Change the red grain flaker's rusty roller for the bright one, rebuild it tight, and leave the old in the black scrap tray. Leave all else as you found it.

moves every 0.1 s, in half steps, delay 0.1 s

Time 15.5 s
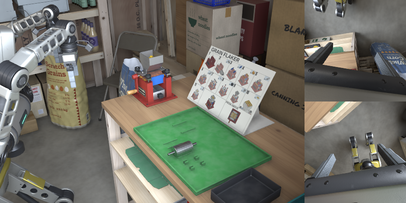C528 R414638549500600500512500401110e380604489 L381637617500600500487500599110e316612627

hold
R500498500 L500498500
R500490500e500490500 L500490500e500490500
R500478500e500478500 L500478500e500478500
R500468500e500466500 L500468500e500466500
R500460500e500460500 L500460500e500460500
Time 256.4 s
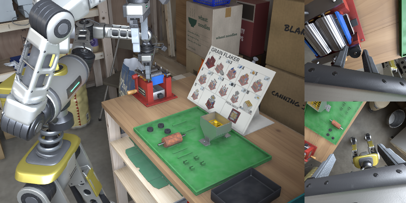C528 R487583489500600500482500402110e437549442 L487669622500600500501500400037e416606621

hold
hold
L500500500500500500462
hold
hold
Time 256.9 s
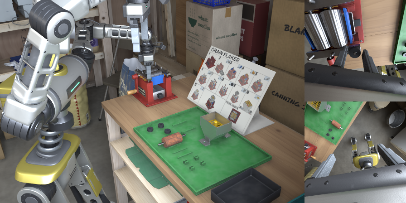C528 R487583489500600500482500402110e437550442 L487669622500600500513500401037e416606621

hold
L500500500500508500500
L500500500500548500500
L500500500500588500500
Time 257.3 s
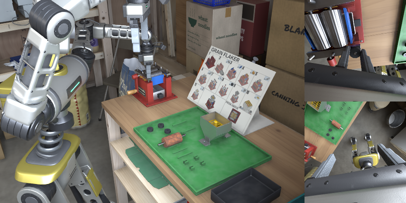C528 R487583489500600500482500402110e437550442 L487669622500600500511500401027e416606621

L500500500500608500500e496504501
L500500500500612500500
L500500500500612500500
L500500500500612500500e498504500
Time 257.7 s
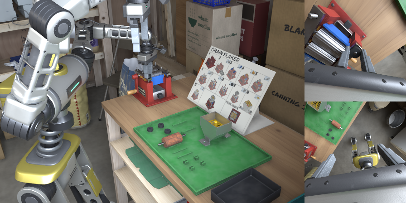C528 R487583489500600500482500402110e437549442 L487669622500600500442500418027e415606621

L502500502500614500500
L502500502500614500500
L502500502500612500500e498504500
L502500502500612500500
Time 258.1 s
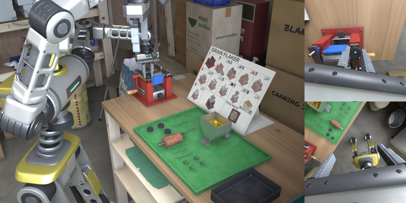C528 R487583489500600500482500402110e437549442 L487669622500600500401500488027e415607621

L502500502500614500500
L504500501500614500500e502508502
L504502499500614498500
L504502499500608498500
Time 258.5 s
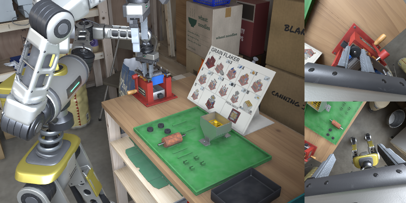C528 R487583489500600500482500402110e437549442 L487669622500600500423500564027e415608621

L502500498500570500500
L500500498500530502500
hold
L500500498500502500500
